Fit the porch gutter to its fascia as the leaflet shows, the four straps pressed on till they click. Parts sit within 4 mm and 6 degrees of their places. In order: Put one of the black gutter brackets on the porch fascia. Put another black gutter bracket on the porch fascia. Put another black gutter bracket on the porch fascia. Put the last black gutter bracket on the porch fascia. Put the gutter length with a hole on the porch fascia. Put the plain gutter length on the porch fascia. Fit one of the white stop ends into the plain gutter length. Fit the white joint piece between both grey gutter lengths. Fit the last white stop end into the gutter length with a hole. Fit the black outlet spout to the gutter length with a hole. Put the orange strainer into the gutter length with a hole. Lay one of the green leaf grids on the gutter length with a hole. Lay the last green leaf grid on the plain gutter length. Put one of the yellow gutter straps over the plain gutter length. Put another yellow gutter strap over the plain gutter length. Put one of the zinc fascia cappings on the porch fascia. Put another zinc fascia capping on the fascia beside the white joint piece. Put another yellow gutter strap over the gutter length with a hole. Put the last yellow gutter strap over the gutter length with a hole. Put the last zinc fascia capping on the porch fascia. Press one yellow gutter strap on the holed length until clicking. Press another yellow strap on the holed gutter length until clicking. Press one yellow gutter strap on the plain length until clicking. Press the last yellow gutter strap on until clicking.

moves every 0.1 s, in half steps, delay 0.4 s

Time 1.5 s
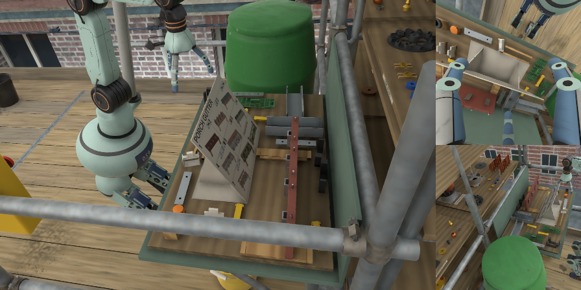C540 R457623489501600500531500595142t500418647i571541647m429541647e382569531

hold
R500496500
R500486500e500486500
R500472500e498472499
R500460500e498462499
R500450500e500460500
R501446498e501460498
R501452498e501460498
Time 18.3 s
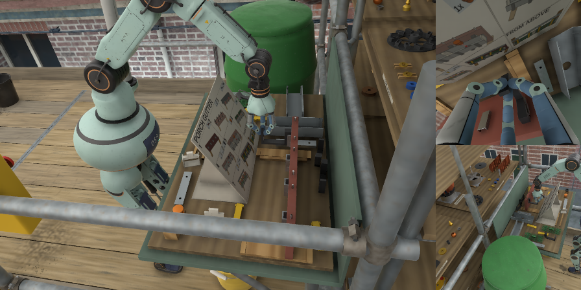C540 R517677477503600498594498535005t500489647i507504647m489506646e450561495

Rt500494500m496503500
Ri503502501m499501501
R500494500t500501501
R500482500
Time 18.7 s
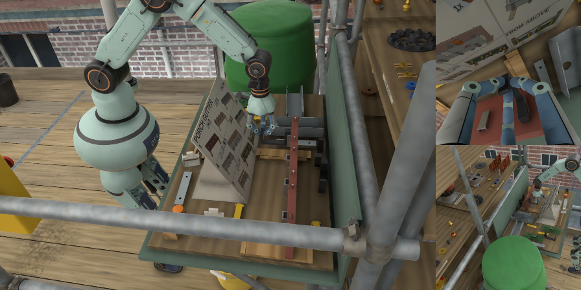C540 R517677476503600498594498535021t500480646i515508646m483509646e450561495

R499460504500498500500
R495438509
R484426528500492500500
R470424558499482502500
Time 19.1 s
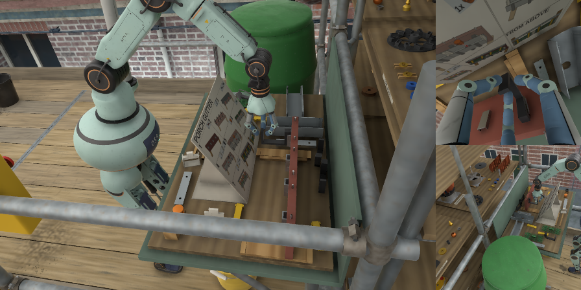C540 R517675477503600498594498535026t500479647i518510647m482510647e449560495

R461426577499476502500
R457428582500476503500
R456430581500476503500
R455430582500474503500
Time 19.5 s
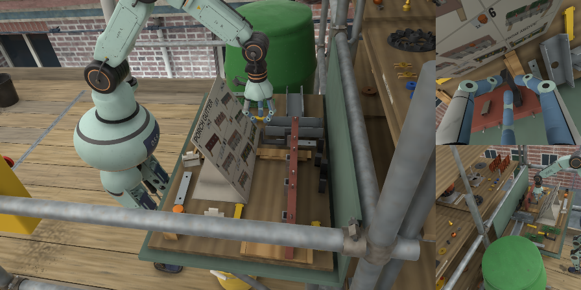C540 R514660483504600498591498541025t500479647i518510647m482510647e441551500

R454436586503474503500
R453444591503474503500
R450458597500472503500
R448474600500468503500
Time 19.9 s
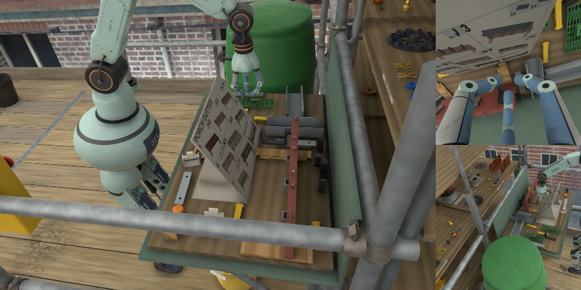C540 R504645501503600498582499558025t500479647i518510647m482510647e426542508

R446494601502468504500
R445512603503468503500
R448530600502470501500
R449544595502470501500
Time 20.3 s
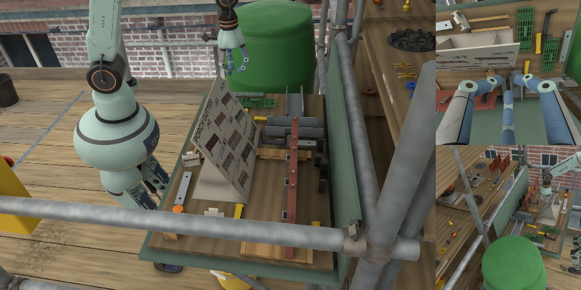C540 R493635521502600498568500574025t500479647i518510647m482510647e414537512

R451554592503470503500
R453560591503472503500
R455564585502474501500
R458570577502476501500
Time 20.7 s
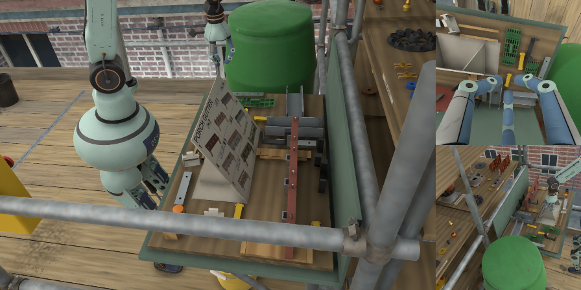C540 R482641543502600499549500587025t500479647i518510647m482510647e410536516

R467578561502480501500
R478588542502486501500
R489590522
R495590509
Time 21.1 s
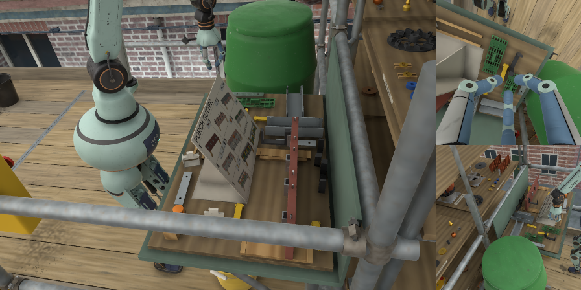C540 R472654561501600499531500595025t500479647i518510647m482510647e415538524

R499584502503498500500
R498582499
R498568499
R500548500
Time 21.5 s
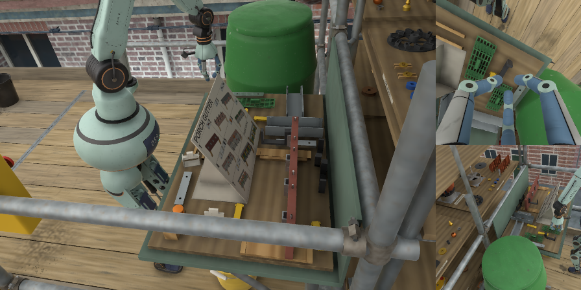C540 R469674567500600499525501597025t500479647i518510647m482510647e426545533

R500526500
hold
hold
hold
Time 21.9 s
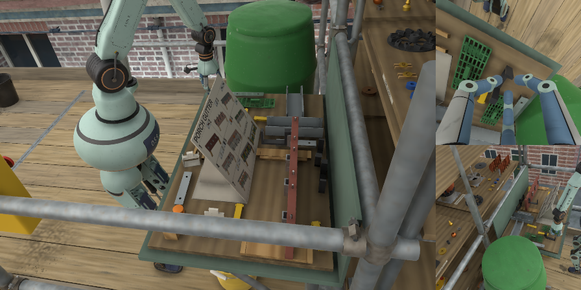C540 R469688567500600500524500597025t500479647i518510647m482510647e435552539

R501508498
R501518496
R501530496
R501538498
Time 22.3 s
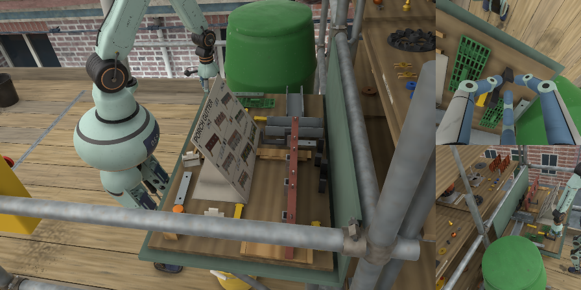C540 R469689567500600500524499597025t500479647i518510647m482510647e435552539

R500534500
R500522500
R498510499
hold
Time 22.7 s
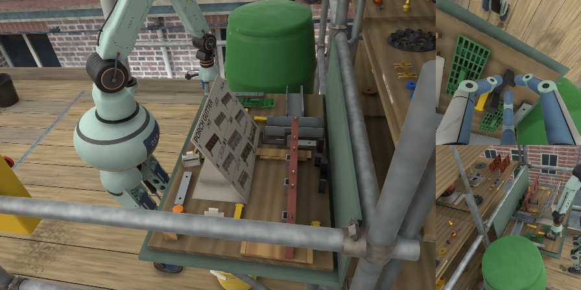C540 R469695567500600500524500597025t500479647i518510647m482510647e439556541

R500500500
hold
Rt500505500i495498500m504498500
hold
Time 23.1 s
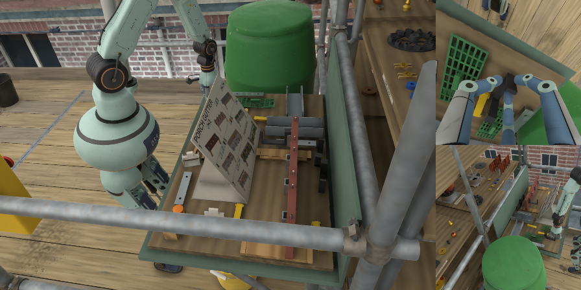C540 R469698567500600500524499597025t500479647i518510647m482510647e441558543

Rt500506500i495497500m504498500
Rt500506500i495497500m505497500
Rt500505500i495497500
Rt500506500i495497500m505497500
Rt500506500i495497500m505497500
Rt500502499i497498499m502499499
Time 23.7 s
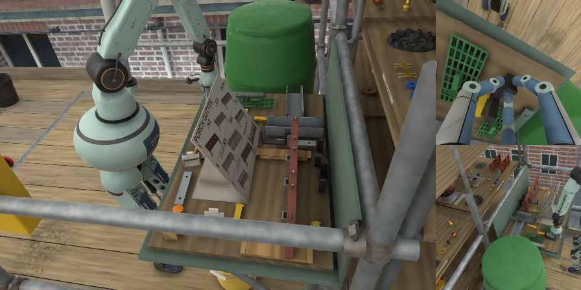C540 R469698567500600500524499597015t500485647i514508647m486508647e441558543

Rt500505496i491495494m508496495
Rt500510494i485492490m514492491
Rt500512493i483491488m517491489
R500488500
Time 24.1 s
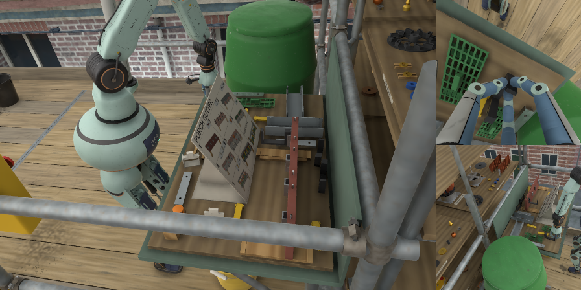C540 R469698567500600500524499597007t500490648i510506648m489506648e441557543

R500472500
R500446500i484492490
R500422500
R501400498
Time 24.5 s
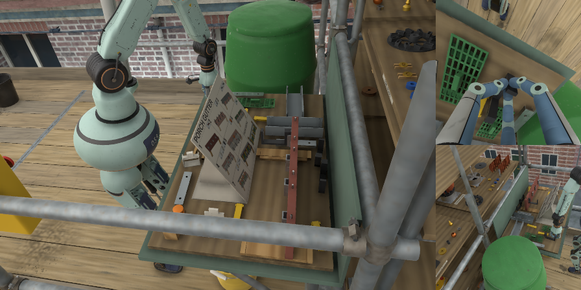C540 R469698567500600500524500597004t500492646i509505646m490505646e440557542

R503388497
R507386485
R511392468499500502500
R518402447
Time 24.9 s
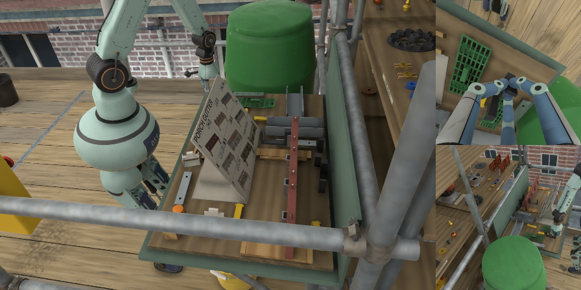C540 R469685567501600501524499597003t500492646i509505646m490505646e431548536

R525412432
R529418422m517493489
R528420417499498502500
R529422415
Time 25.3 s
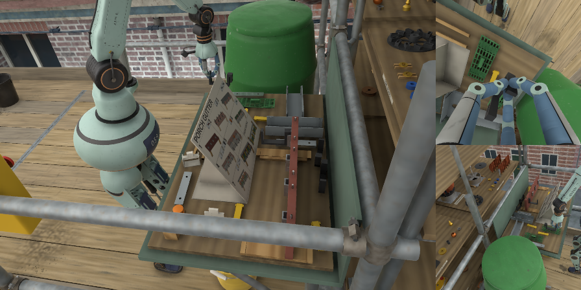C540 R471660562500600501524499597003t500492646i509505646m490505646e416539524

R530424418
R531422416
R531422414
R531426411499498502500
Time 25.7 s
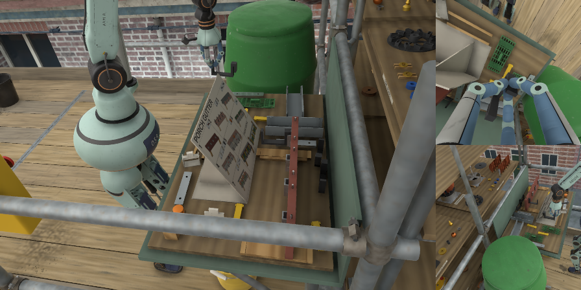C540 R476642544500600501523499597003t500492646i509505646m490505646e407535515

R532432409
R535448402
R538466396
R539490392499498502500i484493490m518493489
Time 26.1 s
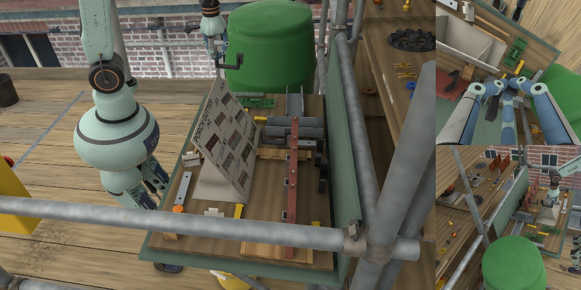C540 R482625526500600501523499597003t500492646i509505646m490505646e402534511

R537514390
R536538395
R534556401498498499500
R533568405
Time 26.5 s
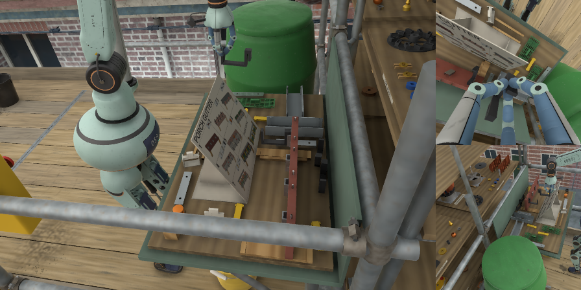C540 R489615505499600501522499598003t500492646i509505646m490505646e407535509

R532576409
R531578411
R529578412497498500500
R529578412
